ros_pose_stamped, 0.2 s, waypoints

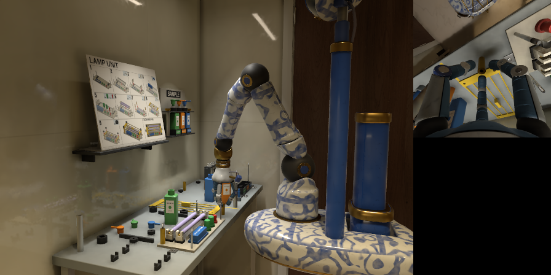R 364 -112 50, 0 0 -100, 87 50 0, 29, tips 0 -23 146, 20 11 146, -20 11 146. Base. Camera -36 1140 430, 35 -93 -8, -94 -35 0
pose: {position: {x: 0.3643, y: -0.1117, z: 0.0502}, orientation: {x: 0.500, y: 0.866, z: -0.001, w: 0.000}}
gripper: {position: 0.0292}
thumb: {thumb_x: 0.0000, thumb_y: -0.0225, thumb_z: 0.1462}
index: {index_x: 0.0197, index_y: 0.0114, index_z: 0.1463}
middle: {middle_x: -0.0196, middle_y: 0.0112, middle_z: 0.1462}
base: {forward: 0.0000, left: 0.0000, turn_left: 0.000}

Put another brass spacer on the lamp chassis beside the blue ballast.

pose: {position: {x: 0.3642, y: -0.1117, z: 0.0399}, orientation: {x: 0.500, y: 0.866, z: 0.000, w: 0.001}}
gripper: {position: 0.0291}
thumb: {thumb_x: 0.0000, thumb_y: -0.0229, thumb_z: 0.1461}
index: {index_x: 0.0190, index_y: 0.0108, index_z: 0.1464}
middle: {middle_x: -0.0193, middle_y: 0.0110, middle_z: 0.1462}
